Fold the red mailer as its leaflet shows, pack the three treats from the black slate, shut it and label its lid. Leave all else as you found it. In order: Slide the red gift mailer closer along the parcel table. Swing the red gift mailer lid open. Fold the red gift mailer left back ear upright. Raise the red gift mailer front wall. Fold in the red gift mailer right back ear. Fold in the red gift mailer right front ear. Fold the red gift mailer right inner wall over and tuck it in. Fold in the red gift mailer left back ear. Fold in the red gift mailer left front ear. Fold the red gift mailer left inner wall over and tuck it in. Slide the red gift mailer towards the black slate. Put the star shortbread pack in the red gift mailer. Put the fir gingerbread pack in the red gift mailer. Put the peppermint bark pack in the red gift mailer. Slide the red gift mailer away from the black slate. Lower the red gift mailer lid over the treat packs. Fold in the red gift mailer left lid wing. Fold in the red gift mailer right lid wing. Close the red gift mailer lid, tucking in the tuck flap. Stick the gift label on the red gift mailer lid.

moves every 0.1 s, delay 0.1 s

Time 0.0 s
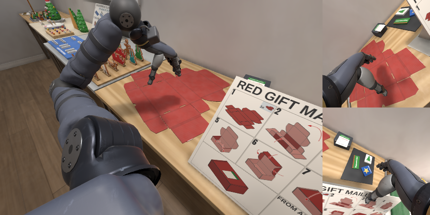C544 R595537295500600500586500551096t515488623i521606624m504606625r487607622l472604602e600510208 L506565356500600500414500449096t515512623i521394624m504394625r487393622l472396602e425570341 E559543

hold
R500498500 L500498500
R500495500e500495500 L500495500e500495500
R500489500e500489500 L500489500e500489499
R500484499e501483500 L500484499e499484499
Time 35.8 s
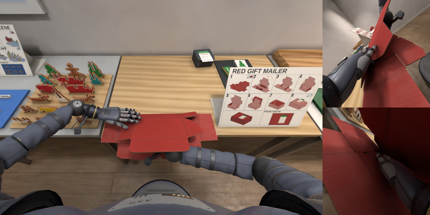C556 R491673320486596525451471582030t556604574i527643597m504654601r482645598l460623585e588621268 L455657329538592500408538498031t558397575i527356597m505347601r483355597l461379587e384598264 E500556

Rr501492508
Rm503483515r500496504 Lt504502501
Rm503484515r500497502
Rm503484515r500497502
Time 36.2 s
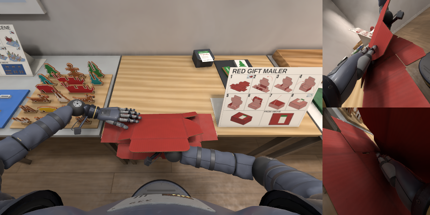C556 R491673320486596525451471582029t556604574i527642598m504653602r483643600l460623585e588621268 L455657329538592500408538498031t558397575i526356597m505347601r483355597l461378587e384598264 E500556

Rr500497501
Ri498498503 Ll499497497
Rr500497501 Lt502501500
Rr500495503 Li501501500
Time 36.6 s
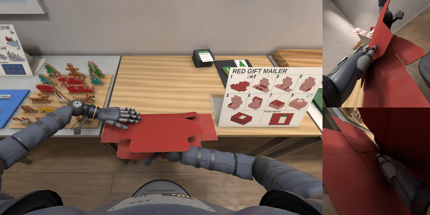C556 R491673320486596525451471582030t556604574i527643597m504654601r482644598l460623585e588621268 L455657329538592500408538498031t559397575i526356597m505347601r483355597l460377585e384598264 E500556

Ri498498502r500497502 Lt501501500l500501500
Rr500497503 Lt500500501
Lt501501501i501500500l500501501
Rr500498503 L501497507500500500500t502501501i501499500
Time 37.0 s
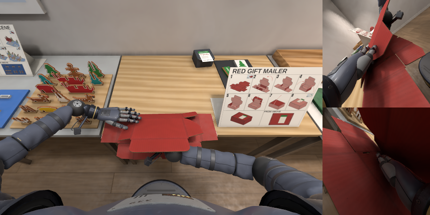C556 R491673320486596525451471582030t556604574i526644597m504654601r482643597l460623585e588621268 L455657329538592500408538499030t558397574i526357596m505347601r483355597l460377585e384598264 E500556

Ri499497503r501497504 L501486523499500498500t500500501
Rm504482516 L502477537498499497500t498500501i500501501
Rr501496505 L502478544498496496500t497499501e515498529
Rr500497504 L501484545498493495500t497499500e516499527
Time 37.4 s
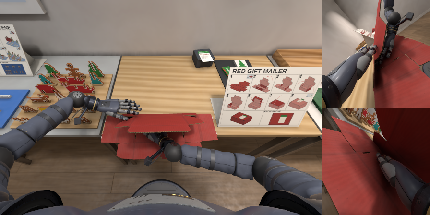C556 R491673320486596525451471582030t556604574i527643597m505654601r483644597l460623585e588621268 L455651339542591498409542497030t558397575i527357597m505347601r483355597l460377585e387598270 E500556

Rm503482516r500497504 L499493544499491495500e519502524
Rr500496505 L493501541500490497500e517503519
Rm503481516r500497504 L483504534501490500500e510499513
Rr500498503 L471503524501492504500
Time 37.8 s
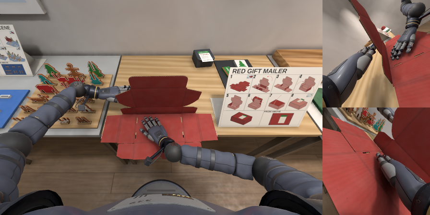C556 R491673320486596525451471582030t556604574i527643597m505654601r483644598l460623585e588621268 L454648357547588503413547485029t555396575i527357597m505347601r483355597l460377585e394598281 E500556

Ri498498503 L458498513502496508500
Rm503481517 L453493504502501511500
Rr499498502 L458489499503505511500
R503504497m503481517 L468486496504508511500
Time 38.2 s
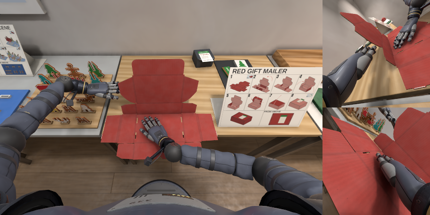C556 R492673320486596525451471582030t556604574i527644597m505654601r483645598l460623585e588621268 L436646361536593507409537483029t555396575i527357597m505347601r483355597l460377585e392594282 E500556

R503484497 L476482493505511511500
R509471496494501497500i499497503e510489513 L482480490506513510500
R523475494496504498500i501501498m500484512r500501499e519488505 L486478488506514509500
R535485493497507498500m498502499r500502498 L489481489505513508500
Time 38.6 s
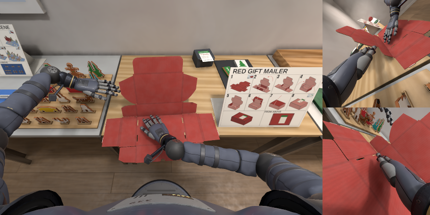C556 R494665318488597521452476584020t556604574i525641600m507636617r482643600l460623585e591619270 L426639357523597510403523501029t555396575i527357597m505347601r483355597l460377585e387587280 E500556

R540491492497508499500i501503497m497512491 L495488494503507505500
R540492492498507499500m498514488 L499497498
R539493493498507499500m499510491
R533499495498507499500m500508492e523488489
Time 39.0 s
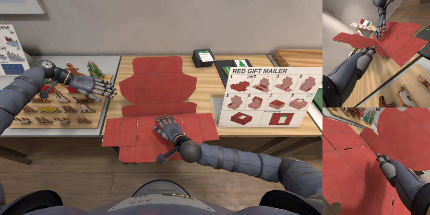C556 R511661315492598519461479590027t556604574i526644597m505647608r482645598l460623585e602614265 L423634356518598512402516511029t555396575i527357597m505347601r483355597l460377585e383583279 E500556

R518513498
R505527502
R500537502
R499534501
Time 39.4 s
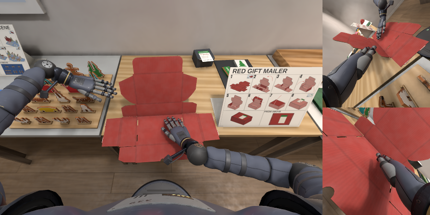C556 R518668314493598518466481592030t555604574i526644597m505653602r482645598l460623585e608612261 L423635356518598512402517511029t555396575i527357597m505347601r483355597l460377585e384583279 E500556

R499520500
Ri501498502
R501509499r501496504
Ri501496505m500494507r501495505
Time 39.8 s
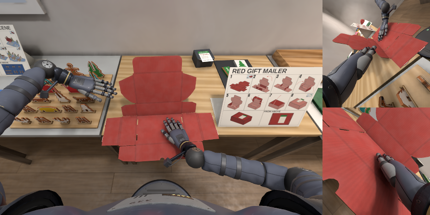C556 R517673315492597522466476591034t555604574i526647592m504659595r482649593l460623585e606615259 L423634356518598512402517511029t555396575i527357597m505347601r483355597l460377585e384583280 E500556

Ri501495506m500493508r501495506
Rr501494507
Ri501494506m500491511 Lt510505501i499501501m500500501
Ri501494507m500490512r501495506 Lt528530513i497505505m500504504r500501501l501500500
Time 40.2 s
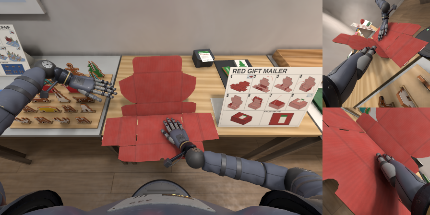C556 R517673316492597523466476591033t555604574i527647593m504658596r482648594l460623585e606615258 L423635356518598512402517511029t556397575i527357597m505347601r483355597l460377585e384583280 E500556

Lt526563530i495509508m499512506r502502502l503499499
Ri501495506m500490512 Lt496591538i495510508m499517505r504509505l506498499
Ri501494507m500491511r501495506 Lt451600524i497508505m500515501r504510505l508499500
Ri501493508m500490512r501494507 Lt435578503m500507499l506499499
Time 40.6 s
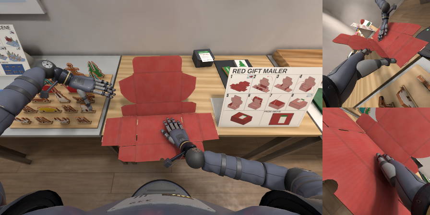C556 R517673316491597523466475591033t555604574i527646594m504657597r482647595l460623585e606615258 L423635356518598512402517511094t575474612i522367606m504363608r486362602l465376584e384583280 E500556

Rm500489512 Lt454542492m500505500r501503501
Ri501492508r502494507 Lt479519490r501503501
Rm500489512r502493508 Lt492507493
Ri501493508m500488513 L501501500t496500499i500503502m500503502r500505504l502503503
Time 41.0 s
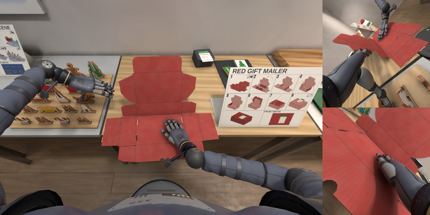C556 R517673316491597524466475591031t555604574i527644596m505656599r482646596l460623585e606615258 L423635356518598512402517511096t518535609i521370607m504370608r487368604l470377586e384583280 E500556

Ri500492508m500487513 L512503491504503502500t498491507i500511509m500511509r500511509l502505506e493498492
Ri500493508 L527506480509507505500i500503502m500501501r500506505l501501502e487497481
L533512477512510507500t500501499i500500501m500501501l500502502
Rm499487512 L532517482513511506500t500500501i500504503m500504503r500503502l500502502
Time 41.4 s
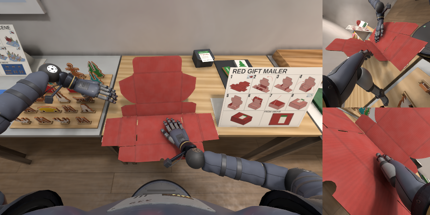C556 R517673316491597524466474590030t555604574i527643597m505654601r483645598l460623585e606615258 L431636350514597519402511519096t515528614i521376612m504375612r488377611l471381591e381583276 E500555

L528523492512512504500i500504504m500505504r500504503
Rm499487513r501495506 L525529500511514503500t500497502i500505504m500505504
Ri500494506m499487513 L526528504511514503500t500497501
Rr501495505 L527522505510514503500t500496502i500502501m500501500
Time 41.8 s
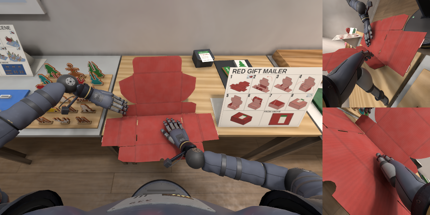C556 R517673316491597524466474590030t555604574i527643598m505654601r483645598l460623585e606615258 L442647348513593534407499538096t515528614i521380615m504380617r488380614l471384593e382587274 E500556

Rr501493507 L530516504510514503500t500487506i500509504m500505501
Rr501494506 L532513503510514503500t500501499i500501500m500500501
Ri500495505m499487513r501495504 L534510502508511502500t500502499i500498499m500499500e514508512
Rr501496504 L535508502505507502500e514506513
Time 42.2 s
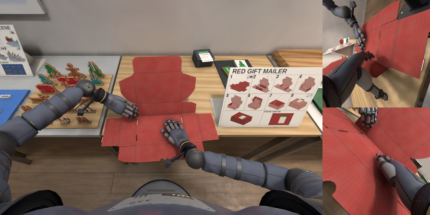C556 R517673316491597524466474590029t555604574i527643598m504654601r482644599l460623585e606615258 L456653349517588545417488555096t515523616i521384617m504382618r488380614l471384593e388593278 E500556

Rm499486513 L532504499504504503500
L528501495505503505500
Ri500495505m499486514r501496504 L520498487507503509500
L514496481508503512500
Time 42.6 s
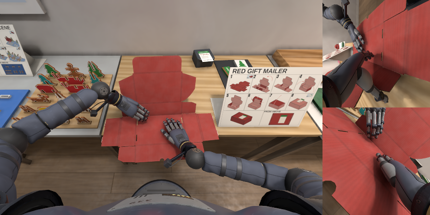C556 R517672316491597524466474590030t555604574i527643597m504654601r482644598l460623585e606615258 L468654348514585550422479559096t515525616i521381616m504381617r488380614l471384593e393595282 E500556

L509498482508503511500
Ri500496505 L507503488507503508500
L504507493505502506500
Ri500496505 L503509496504501505500t501500500
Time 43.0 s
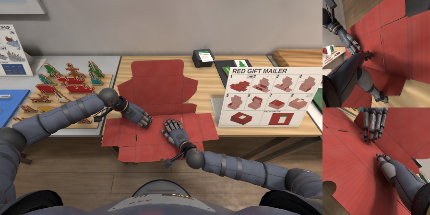C556 R517672316491597524466474590030t555604574i527643597m504654601r482644598l460623585e606615258 L472653341505580560429461558096t515525616i520382616m504381617r488380614l471384593e393594283 E500556

Ri500496504 L502510498502501504500
Ri500495505
Ri500495504 L500510501i505497499
Ri500496504m500485514 Li505496499
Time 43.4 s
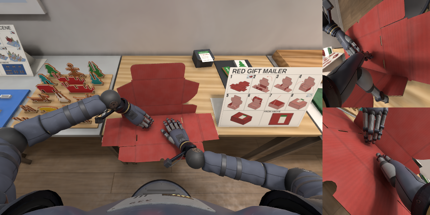C556 R517673316491597524466474590030t555604574i526643597m504654601r482644598l460623585e606615259 L473653341504579561431458559096t516525615i516384617m504381617r488380614l471384593e393595283 E500556

R503510497 Li506495499
R506499490493498497500i500496505e508492506 L499510501500498502500
R509485479494495498500i501496504m500484514e518485503 L499511501i507494498
R507484467496492499500r501497504 L499511501500497501500i508494498
R504490459498492500500i500502497m501491508r499503498 L498511500500497501500i509494498
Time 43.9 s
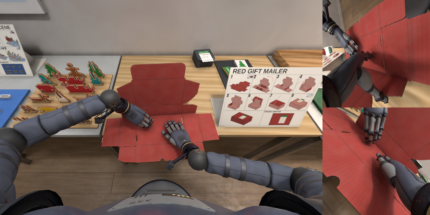C556 R519669311492597522462477590025t555604574i527640601m504647608r483641601l460623585e610612258 L473653340504580560430460558096t514525615i517383617m504380617r488380614l471384593e393594282 E500555

R501497455500492501500i500504496m501495505r499504496 L498512499500497501500i509494498
R499500454501492501500m500507495r499503496 L497513499499497501500i510494497
R499501454502492501500m500512489r500502497e510494478 L497513498499496501500
R499501455502492502500m500513488r500503497e510494480 L497513498499496501500t504501499i510494496
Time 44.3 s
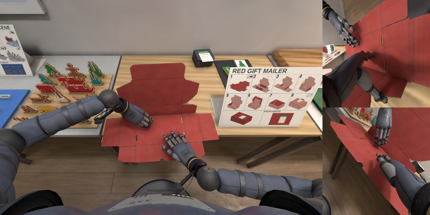C556 R519667293488597521452476584023t555604574i527643597m504640615r483643601l460623585e616609249 L472653341504581559427463557096t512525615i519383617m504380617r488380614l471384593e392595282 E500556

R496502455503493502500m500507492e506498477
R492505455503495502500r500503497e500503475 L497513498t506501499
R488507455504498503500r500502498e493507473 Lt506501500i509494497
R485510456504499503500m500501499e489511473 Lt507501500i509493497
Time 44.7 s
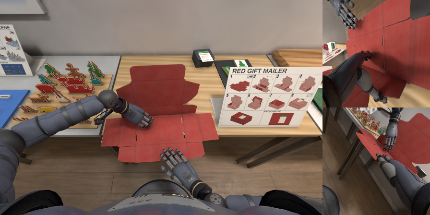C556 R517668273483596524445470578029t555604574i527643597m504652603r483646597l460623585e618609239 L471654340504581558424464555096t512525615i521382616m504380617r488380614l471384593e392595281 E500556

R488525468504500503500e486513479
R495541485504500503500e486513489
R498534511503500502500r500499500e490509503 Lt507501500
R498514534501500502500e495505515
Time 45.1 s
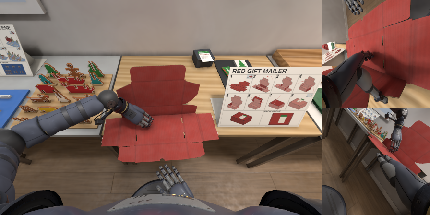C556 R513678259479593531446463576030t556604574i527643597m504653602r483646596l460623585e612614231 L472654341504581558424464555096t514525615i521382617m504380617r488380614l471384593e392595281 E500556

R498492533500500501500r500499501e502499515 Lt507500500
R499477516499500499500e507494508 Lt507500500i509492496
R500469508498500498500e509492506
R500468511498500498500r499502498e508493508 Lt507500500
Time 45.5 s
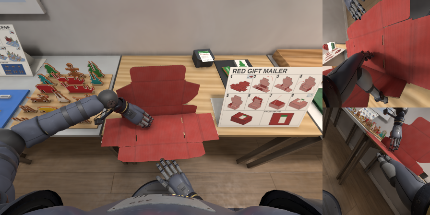C556 R512677269478592531447462575030t556604574i527643597m504653602r483643599l460623585e612614235 L472654340504581558424464555096t514525615i521382616m504380617r488380614l471384593e392595281 E500556

R499471517498500499500e506495512
R498474522498500499500l500501499
R498479526498500498500r499502497 Li509492495
R498485530498500497500m500502497r499505494 L497513497
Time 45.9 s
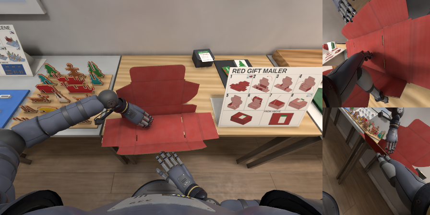C556 R512665275480594527446466577029t556604574i527643597m505652604r483641602l460622585e615611240 L472654341503581559424464554096t515525615i521382617m504380617r488380614l471384593e392595281 E500556

R498492532498500498500m499503497r498506492
R498498532497500498500r498506493
R498504529497500498500 Lt506501500i509491496
R499508525497500498500m500499501r497505495e495500520
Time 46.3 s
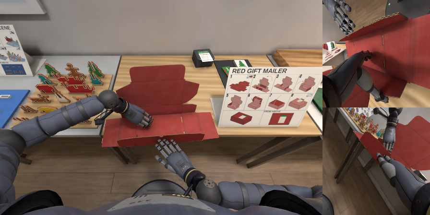C556 R512662286483596524445470578030t556604574i527643597m504655601r484642600l460623585e614611248 L472654341503581559424463554096t515525615i521382616m504380617r488380614l471384593e392595281 E500556

R499508517r497504495e496499515 Li510491496
Rr496503496e498500507
hold
R501502502
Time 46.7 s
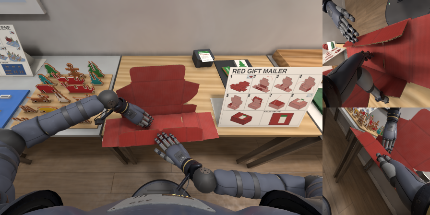C556 R511664292484596522444472578030t556604574i527643597m504653602r482647594l460623585e613611253 L472654341503581559424464554096t515526615i521382617m504380617r488380614l471384593e392595281 E500555

hold
Lt506500500i510491494
Rr500500501
R502504506499500499500r500499501
R503507510499499499500r500498503
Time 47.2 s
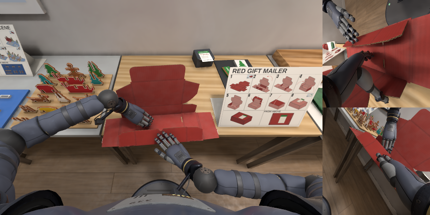C556 R511663292484596522444472578030t556604574i527643597m505654602r481648593l460623585e613611253 L472653341503581559424463554096t515526616i521381616m504380617r488380614l471384593e392595281 E500556

R503507510
Rm498499500r500497503
Rm497499500r499498502
Rm496500500r498498502 Li510491495
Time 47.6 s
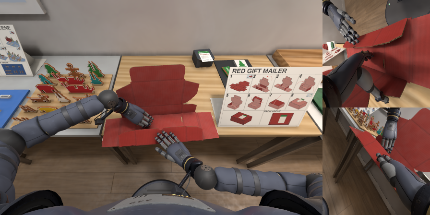C556 R512664294483596523442472577029t556604574i527643597m507653602r483647595l460623585e613610254 L471653341503581559424463554096t516526615i521382616m504380617r488380614l471384593e392595281 E500556

Rm495499502r498497504
Rr498496505
Rm495500501
Rm494500500 Lt505499499
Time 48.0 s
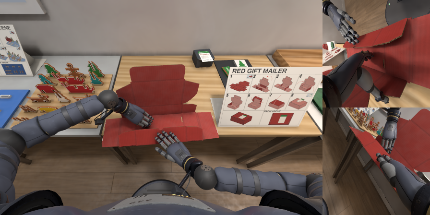C556 R512664295483596523442471576029t556604574i527643597m506653603r483646596l460623585e613610254 L472653341503581559424463554096t516526615i521381616m504380617r488380614l471384593e392595281 E500556

Lt505499500
Rm494499500
Rm494501499 Lt504502499
Rr499496504
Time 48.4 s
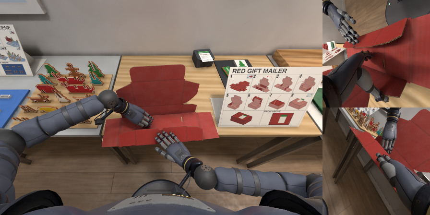C556 R512664294483596524442471576029t556604574i527643597m505653603r482646596l460623585e614610254 L472654341503581559424463554096t516524616i521381616m504380617r488380614l471384593e392595281 E500556

hold
Rm495501498r499495505
Rm494502497 Lt504501500i511490496
R502504502m494501498
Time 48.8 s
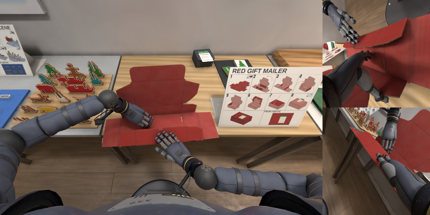C556 R512664294483596524442471576029t556604574i527643597m505653603r482646596l460623585e614610254 L472654341503581559424464554096t516525615i521381616m504380617r488380614l471384593e392595281 E500556

R503498487498501500500r499495505 Lt504501500
R505490469501501502500m497499500 Li511491494
R510485462504502504500m501499501r499496504 Li511491493
R515484466507504505500m504500501r499499502e516488467
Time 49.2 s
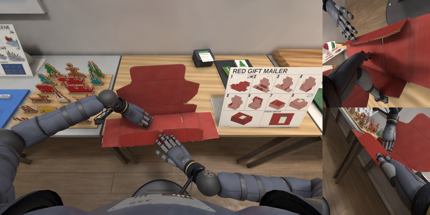C556 R513662288482595525443469576030t556604574i527643597m499654601r482642600l460623585e616610248 L472654341504581558424464554096t514526615i521378616m504380617r488380614l471384593e392595281 E500555

R520482485507507505500m504500501r500502499 Li510495494
R524481506505510504500r501504496
R529486524502511502500 Lt505500500i509497494
R532492534501509500500m501500500 Li509501498
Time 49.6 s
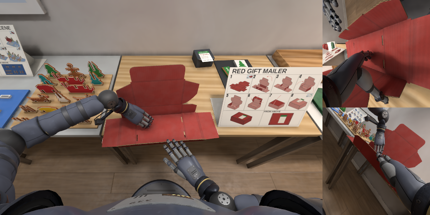C556 R521654282478591536453458578030t556604574i527643597m504654602r482643600l460623585e622604239 L472654341503581559424464554096t515526615i522375612m504380617r488380614l471384593e392595281 E500556

R533496537500508500500 Lt503497502i503503501r500504503l500504503
R533496538499507500500 Lt501489505i499508506m500503501
R535495537498507499500 Lt501478508i499513508m500506501r500503502
R537493536498506499500e514471511 Lt503467510i500518509m500508502
